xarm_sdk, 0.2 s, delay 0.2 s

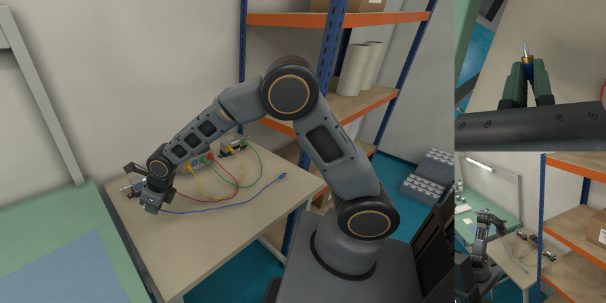R 576 125 889, 34 9 -93, 26 -97 1, 13. Base. Camera 162 456 1383, 38 -76 -53, -89 -45 -1
arm.set_servo_cartesian([576.4, 124.8, 889.0, 179.6, -20.8, 15.0])
arm.set_gripper_position(116)
base.move(0.0, 0.0, 0.0)

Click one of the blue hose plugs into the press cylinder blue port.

arm.set_servo_cartesian([624.3, 96.8, 886.4, 179.3, -21.2, -2.0])
arm.set_gripper_position(3)
base.move(0.1, 0.0, 0.0)
